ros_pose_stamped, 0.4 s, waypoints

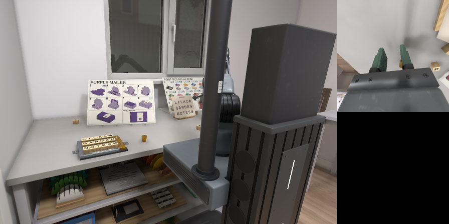R 494 -300 810, -8 1 -100, 99 8 -8, 34. Base. Camera -454 525 1119, 85 -47 -26, -48 -88 3
pose: {position: {x: 0.4943, y: -0.2997, z: 0.8105}, orientation: {x: -0.677, y: -0.735, z: 0.023, w: 0.032}}
gripper: {position: 0.0336}
base: {forward: 0.0000, left: 0.0000, turn_left: 0.000}

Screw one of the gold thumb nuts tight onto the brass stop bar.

pose: {position: {x: 0.5207, y: -0.3946, z: 0.8014}, orientation: {x: -0.580, y: -0.814, z: -0.002, w: 0.003}}
gripper: {position: 0.0446}
